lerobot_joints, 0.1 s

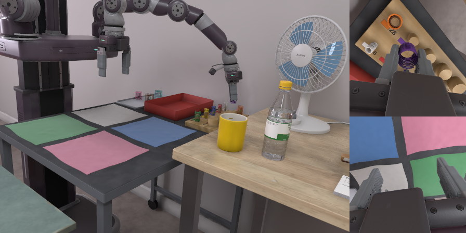R joints -31 21 17 115 0 27 31, 350 -12 245, 0 0 -100, 0 -100 0, 94. L joints 35 70 16 42 0 40 1, 545 533 116, 17 12 -98, 58 -81 0, 31. Torso joints 819. Base. Camera 1158 -701 421, -58 76 -30, 78 62 7
{"right_j1.pos": -31.3, "right_j2.pos": 21.3, "right_j3.pos": 16.8, "right_j4.pos": 114.7, "right_j5.pos": -0.1, "right_j6.pos": 27.1, "right_j7.pos": 31.3, "right_grip.pos": 100, "left_j1.pos": 35.2, "left_j2.pos": 69.7, "left_j3.pos": 16.2, "left_j4.pos": 41.7, "left_j5.pos": -0.4, "left_j6.pos": 40.2, "left_j7.pos": 0.8, "left_grip.pos": 33, "t1.pos": 819.4, "forward.pos": 0.0, "left.pos": 0.0, "turn_left.pos": 0.0}

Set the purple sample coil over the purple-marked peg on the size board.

{"right_j1.pos": -31.3, "right_j2.pos": 21.3, "right_j3.pos": 16.8, "right_j4.pos": 114.8, "right_j5.pos": -0.1, "right_j6.pos": 27.1, "right_j7.pos": 31.4, "right_grip.pos": 100, "left_j1.pos": 34.1, "left_j2.pos": 75.5, "left_j3.pos": 13.2, "left_j4.pos": 36.9, "left_j5.pos": -0.1, "left_j6.pos": 41.9, "left_j7.pos": 0.4, "left_grip.pos": 30, "t1.pos": 819.4, "forward.pos": 0.1, "left.pos": -0.1, "turn_left.pos": 0.0}
